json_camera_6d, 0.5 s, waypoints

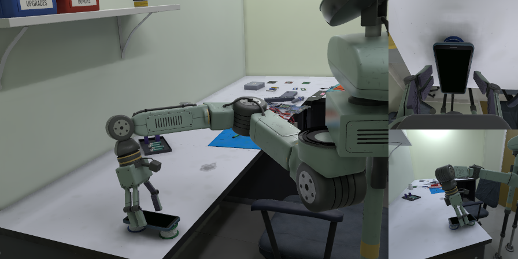R -124 228 1140, 29 95 12, 44 -24 86, 87. Camera 589, -7 -95 -29
{"arm": {"position": [-0.124, 0.228, 1.140], "rotation": [-0.849, 0.202, 0.488, 0.439, -0.245, 0.865], "gripper": 0.087}}

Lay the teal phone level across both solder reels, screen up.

{"arm": {"position": [-0.111, 0.164, 1.112], "rotation": [-0.883, 0.056, 0.467, 0.436, -0.271, 0.858], "gripper": 0.110}}
